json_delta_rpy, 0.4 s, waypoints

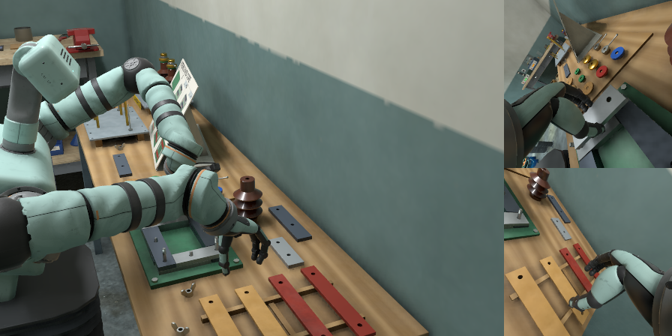R 451 -373 950, 0 1 -100, 97 26 0, 54, tips 12 6 105, 18 72 105, 4 72 106. L 440 51 877, -5 2 -100, -1 -100 -2, 34, tips 14 -14 105, 18 -60 105, 4 -60 105. Base. Camera 169 -1143 1493, 34 85 -40, 93 -37 -2

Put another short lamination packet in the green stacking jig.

{"right": {"position": {"x": -0.3, "y": -0.1, "z": 0.1}, "grip": 0.67, "thumb": {"thumb_x": 0.1, "thumb_y": -0.6, "thumb_z": 0.0}, "index": {"index_x": 0.0, "index_y": 0.2, "index_z": 0.0}, "middle": {"middle_x": 0.0, "middle_y": 0.8, "middle_z": 0.0}}, "left": {"position": {"x": 0.0, "y": 0.1, "z": -4.2}, "grip": 0.23, "thumb": {"thumb_x": 1.4, "thumb_y": -26.7, "thumb_z": -7.2}, "index": {"index_x": -1.5, "index_y": 15.8, "index_z": -4.1}, "middle": {"middle_x": 0.2, "middle_y": 9.2, "middle_z": -3.5}}}
